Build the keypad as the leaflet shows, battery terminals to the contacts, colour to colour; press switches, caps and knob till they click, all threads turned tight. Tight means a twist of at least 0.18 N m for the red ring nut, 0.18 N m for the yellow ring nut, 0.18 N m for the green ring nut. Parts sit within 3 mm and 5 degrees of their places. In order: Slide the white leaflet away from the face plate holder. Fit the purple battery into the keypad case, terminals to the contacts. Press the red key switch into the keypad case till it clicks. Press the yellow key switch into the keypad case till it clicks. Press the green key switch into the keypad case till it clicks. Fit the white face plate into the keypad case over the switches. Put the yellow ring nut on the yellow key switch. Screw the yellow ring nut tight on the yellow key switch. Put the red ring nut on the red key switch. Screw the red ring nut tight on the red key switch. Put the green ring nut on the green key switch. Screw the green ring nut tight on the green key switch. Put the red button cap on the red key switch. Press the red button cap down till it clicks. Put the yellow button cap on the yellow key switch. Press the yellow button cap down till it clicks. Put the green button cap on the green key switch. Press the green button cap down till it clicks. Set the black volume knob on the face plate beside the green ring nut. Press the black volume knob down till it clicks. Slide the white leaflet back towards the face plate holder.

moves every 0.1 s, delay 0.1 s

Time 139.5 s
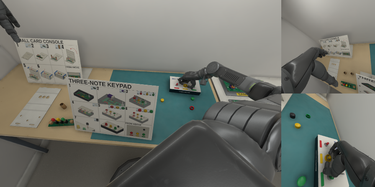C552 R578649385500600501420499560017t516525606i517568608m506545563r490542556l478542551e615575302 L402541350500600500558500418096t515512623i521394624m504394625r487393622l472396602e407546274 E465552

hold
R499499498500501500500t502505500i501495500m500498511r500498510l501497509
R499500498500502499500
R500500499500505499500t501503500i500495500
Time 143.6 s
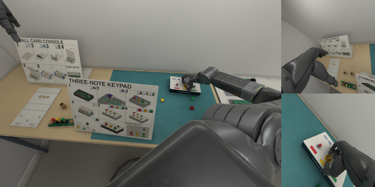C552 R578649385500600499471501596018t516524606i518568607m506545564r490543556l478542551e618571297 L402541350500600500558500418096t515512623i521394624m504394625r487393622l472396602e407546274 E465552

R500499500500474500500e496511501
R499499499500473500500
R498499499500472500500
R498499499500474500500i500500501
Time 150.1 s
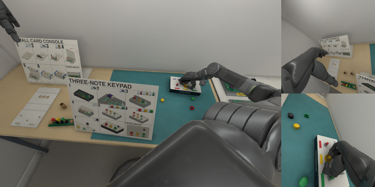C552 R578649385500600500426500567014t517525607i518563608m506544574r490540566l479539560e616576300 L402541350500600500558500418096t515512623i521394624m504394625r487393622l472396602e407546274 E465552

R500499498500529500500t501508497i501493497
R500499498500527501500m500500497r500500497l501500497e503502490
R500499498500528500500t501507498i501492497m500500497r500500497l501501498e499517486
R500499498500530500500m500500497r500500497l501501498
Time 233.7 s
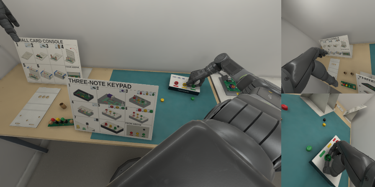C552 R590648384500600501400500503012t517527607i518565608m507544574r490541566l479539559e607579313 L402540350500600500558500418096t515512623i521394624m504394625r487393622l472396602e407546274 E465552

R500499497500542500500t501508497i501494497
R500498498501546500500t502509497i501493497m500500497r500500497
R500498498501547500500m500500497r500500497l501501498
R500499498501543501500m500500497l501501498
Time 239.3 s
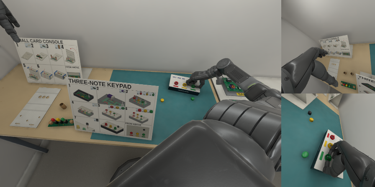C552 R591649384500600500411500545011t517528606i518564607m507544571r490540563l479539557e613580301 L402541350500600500558500418096t515512623i521394624m504394625r487393622l472396602e407546274 E465552

R500498497500542500500m500500497l501501498
R499498498500537500500t502507497m500500497r500500497l501501498
R499499498501532500500m500500497l500500498e505496488
R498499498501530500500m500500497r500501497l500500498
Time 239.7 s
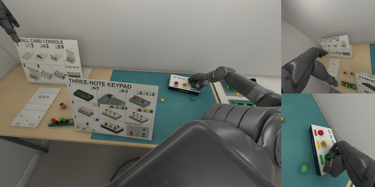C552 R591648383501600500446501584010t516529606i518564607m507544568r490540560l479540555e618577290 L402541350500600500558500418096t515512623i521394624m504394625r487393622l472396602e407546274 E465552

R498499498500533500500
R498499499500537500500m500501497l500501498
R498498499501544500500
R498498499501551500500r499501499
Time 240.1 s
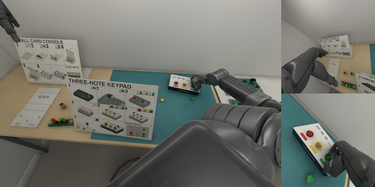C552 R591649383500600500497500600010t517529606i518564608m507544564r490541557l479541552e617583286 L402541350500600500558500418096t515512623i521394624m504394625r487393622l472396602e407546274 E465552

R498498499501555500500
R498498499500555499500
R498498500500555499500r500502499e463529533
R498498500500553500500e466519537
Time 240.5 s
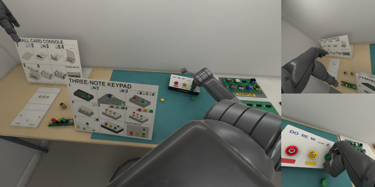C552 R591649382499600501559500581010t517529606i518564608m507545563r490542557l478541551e604601289 L402541350500600500558500418096t515512623i521394624m504394625r487393622l472396602e407546274 E465552

R498498500500545500500
R499498501500535499500
R499498501499519499500
R499497500499507500500
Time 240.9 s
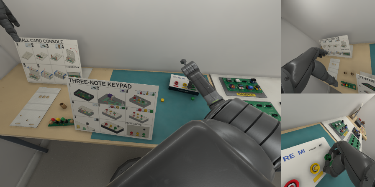C552 R591648382500600501598500519010t517529606i518564608m507545563r490543556l478541551e591607301 L402540351500600500558500418096t515512623i521394624m504394625r487393622l472396602e408546274 E465552

hold
R499498500500500500500
R499498500500499500500t502505498i501494498
R499498500500496500500t500501499i500498499
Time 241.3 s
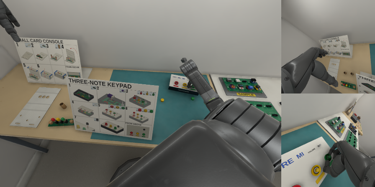C552 R591648382500600501599500513010t517529606i518564608m507545563r490543556l478541551e590608303 L402540351500600500558500418096t515512623i521394624m504394625r487393622l472396602e407546274 E465552

R500498501500488500500t500499500i500501500
R500498501500471499500t500498500i500501500e526488482
R501498500500455499500t500498500i500501500
R501499499499447500500t500497500i500502500
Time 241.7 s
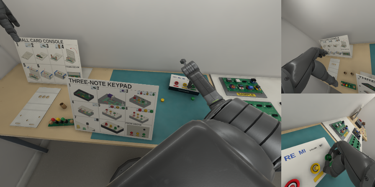C552 R591648383500600501594499533013t517528607i517566608m507545563r490543556l478541551e595606299 L402541350500600500558500418096t515512623i521394624m504394625r487393622l472396602e408546274 E465552

R500499499499445500500
R499498500500445500500i500502500e534465476
R499499500500447500500
R499499500501451500500m500500501r500499501l500500501
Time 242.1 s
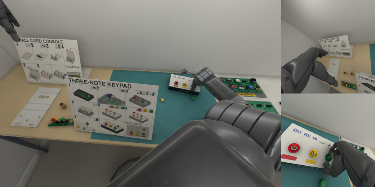C552 R591648383500600500544500590017t517525607i517568608m507545563r490543556l478541551e610594287 L402540350500600500558500418096t515512623i521394624m504394625r487393622l472396602e407546274 E465552

R500499500500455500500t500501500m500499504r500498503l500500502
R500499500500460500500e513467510
R500499501500465500500m500499503e505481511
R500499500500468501500m500500502r500500502l500500501
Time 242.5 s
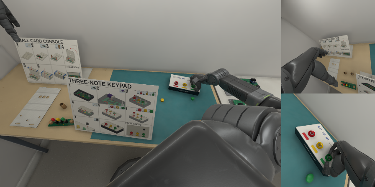C552 R591648383501600500479500598016t517525607i517568608m507544566r490541558l478541553e619577288 L402541350500600500558500418096t515512623i521394624m504394625r487393622l472396602e407546274 E465552

R499499500500468500500
R498499499500465500500l500499501
R498498499500460500500i499500500
R498499499500456500500
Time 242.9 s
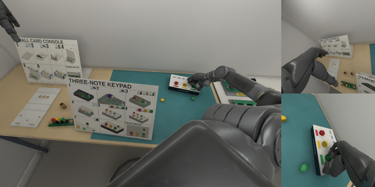C552 R591649384501600500442500582015t517526607i517568608m507544568r490541560l478541554e618577294 L402541350500600500558500418096t515512623i521394624m504394625r487393622l472396602e407546274 E465552

R497499500500453500500l501499501
R498498499500455500500m500500501
R499498499500461500500
R499498499500472500500
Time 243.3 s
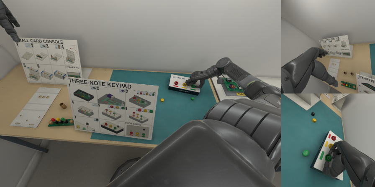C552 R591648384500600500403500524015t517526607i517567607m507544568r490541560l478540555e610579308 L402541350499600500558500418096t515512623i521394624m504394625r487393622l472396602e407546274 E465552

R499498498500486499500i500501501
hold
R500498498
Ri500500499
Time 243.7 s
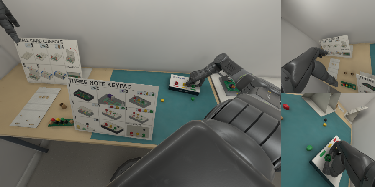C552 R591648383500600500400500498016t517526607i517568608m507544569r490541560l479540555e606579314 L402541350500600500558500418096t515512623i521394624m504394625r487393622l472396602e407546274 E465552

Ri500500499
R499499499500501500500t501505500i501495500m499500506r500499506l500499505
R499499499500502500500
R500499499501504500500t500500499i500495500m500500504
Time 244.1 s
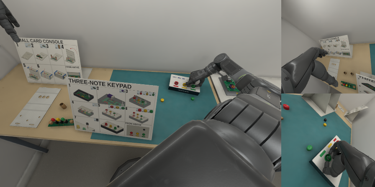C552 R591648384500600500400500499014t517526607i517567608m506544570r490541562l479539556e606579315 L402541350500600500558500418096t515512623i521394624m504394625r487393622l472396602e407546274 E465552

R499499499501507500500t500499499i500499499
R499499498500515500500t500502498i500497498m500500499r500500499l501501499
R500499498500528500500t501506498i501495498m500500497r500500497l501500497e514507472
R500499498500538500500t501508497i501493497l501500497
